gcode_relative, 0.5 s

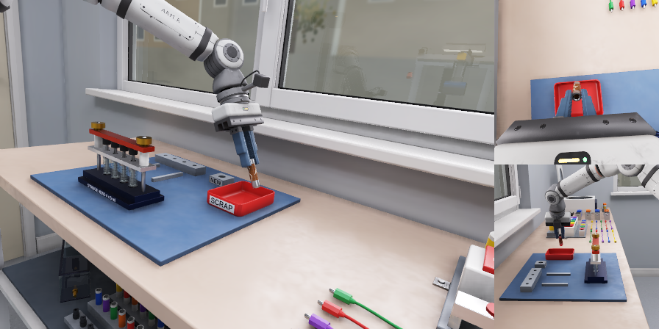R 614 -456 114, 0 -43 -90, -100 2 -1, 17. Base. Camera 68 -847 284, 78 57 -26, 61 -79 10

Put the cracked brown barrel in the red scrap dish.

G91 G1 X0.4 Y-0.3 Z-26.0 A0.0 B0.0 C0.0 S13.4
